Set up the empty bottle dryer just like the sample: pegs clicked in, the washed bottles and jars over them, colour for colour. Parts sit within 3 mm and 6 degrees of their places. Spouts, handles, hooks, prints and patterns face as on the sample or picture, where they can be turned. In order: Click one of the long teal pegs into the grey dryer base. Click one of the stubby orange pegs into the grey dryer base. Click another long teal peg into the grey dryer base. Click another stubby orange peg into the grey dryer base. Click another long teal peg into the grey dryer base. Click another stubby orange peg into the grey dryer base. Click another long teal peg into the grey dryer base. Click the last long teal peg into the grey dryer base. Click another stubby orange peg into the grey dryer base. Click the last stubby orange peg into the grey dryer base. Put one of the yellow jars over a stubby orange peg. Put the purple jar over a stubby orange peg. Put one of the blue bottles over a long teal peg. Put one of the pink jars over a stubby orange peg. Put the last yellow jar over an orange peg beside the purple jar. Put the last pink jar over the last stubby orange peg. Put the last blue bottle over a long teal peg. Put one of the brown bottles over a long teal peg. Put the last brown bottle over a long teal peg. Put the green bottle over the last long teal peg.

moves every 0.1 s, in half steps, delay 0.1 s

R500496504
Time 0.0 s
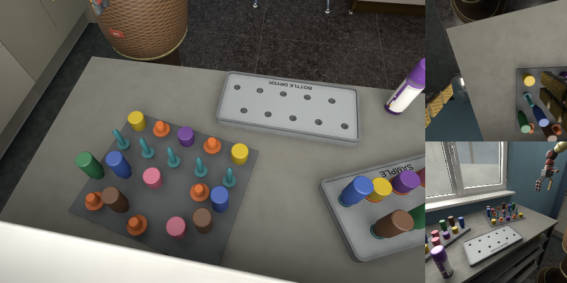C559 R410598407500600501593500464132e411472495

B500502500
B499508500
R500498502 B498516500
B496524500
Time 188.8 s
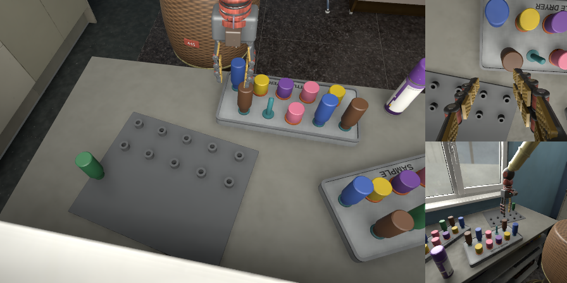C559 R498629372500600499599499488058e489487449

R399500454
R399504454
R399508456
R397508453
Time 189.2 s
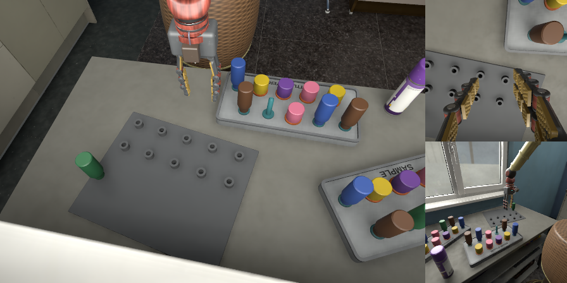C559 R478630362501600500599499488058e481490441

R397510451
R397510451
R399510454
R399508454
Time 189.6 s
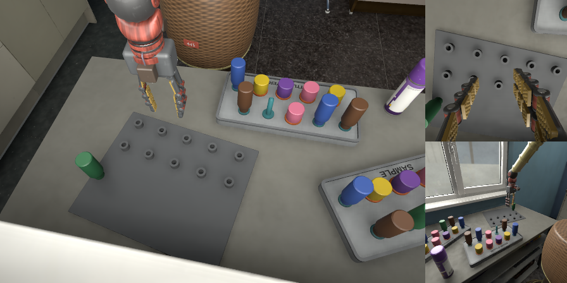C559 R457632352501600500599499488058e472496433

R399508454
R399508454
R399510454
R399508454
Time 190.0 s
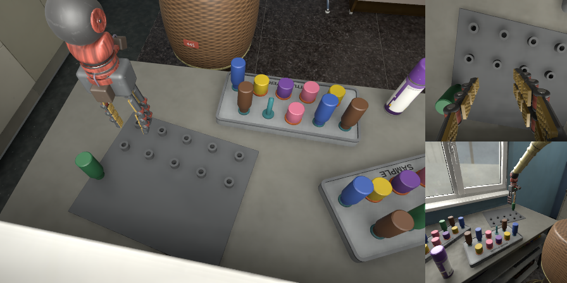C559 R437635342501600500599499488058e462504425

R399508454
R403508454
R410512459
R424516465
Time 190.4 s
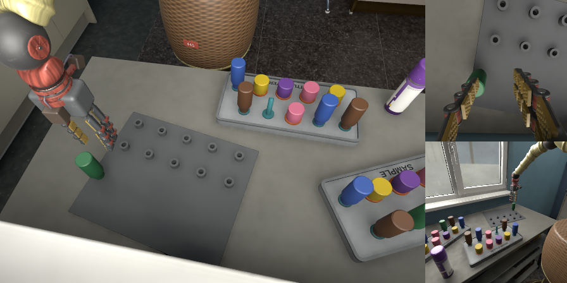C559 R417637332501600500599499488058e451514417

R446520477
R469520486
R488512497
hold
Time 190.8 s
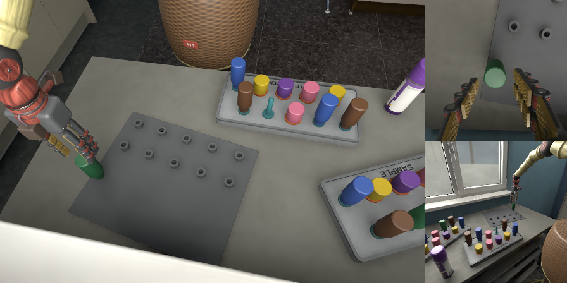C559 R409642328501600500599499488058e447521414

R500496504500500502500
hold
hold
hold
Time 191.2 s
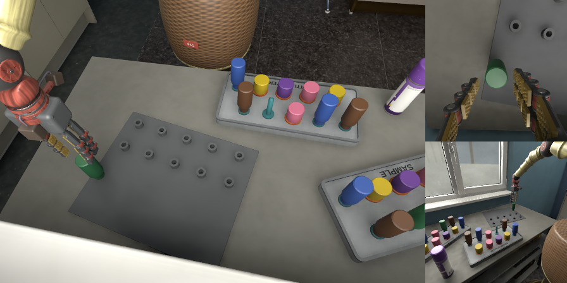C559 R409642328500600500599500488058e447521414

hold
R502496502
hold
hold
hold
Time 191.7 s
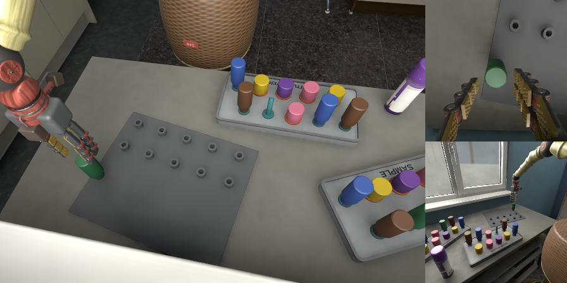C559 R409642328500600500599500488058e447521414

R500520504
R498542504
R498554504
R498546502498500500483
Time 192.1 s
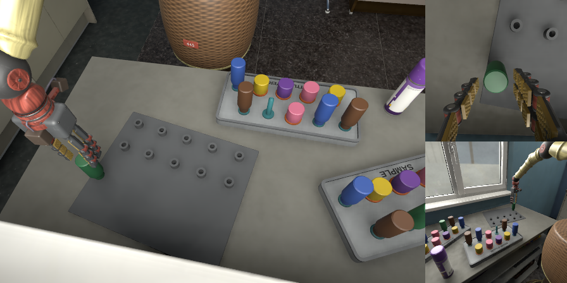C559 R409649328500600500599500488058e446525412

R500534504
R502520504
R500506504
hold
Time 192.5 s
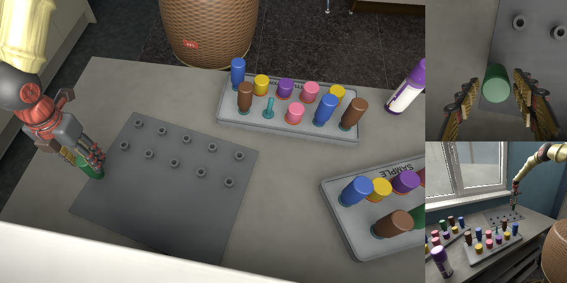C559 R409655329500600500599500488052e445527411

R500498502
hold
hold
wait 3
R500472502
